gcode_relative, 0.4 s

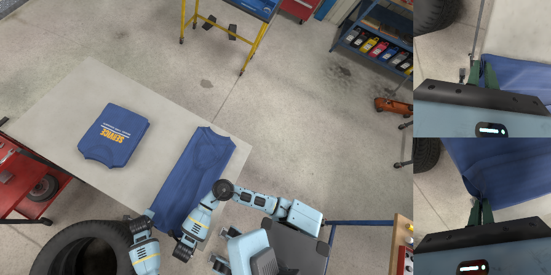R 426 59 839, 0 -20 -98, -1 -98 20, 5. L 646 66 837, 1 -15 -99, 1 -99 15, 12. Base. Camera 527 23 2043, 5 -40 -91, -88 -46 15

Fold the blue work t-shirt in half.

T1 G91 G1 X0.0 Y0.0 Z0.0 A0.0 B0.0 C0.0 S6.2
T2 G91 G1 X0.4 Y-3.2 Z0.4 A0.8 B0.3 C0.0 S6.3
